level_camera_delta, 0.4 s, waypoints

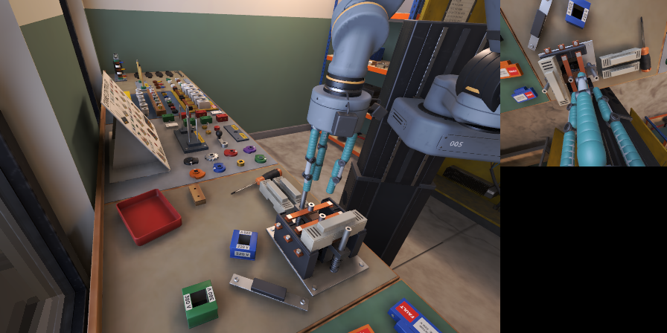R 163 312 434, -1 100 1, -82 -2 57, 42. Base. Camera 1345, 2 54 84, 100 -4 0

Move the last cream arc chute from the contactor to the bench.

R534497432499441499500 B500500500
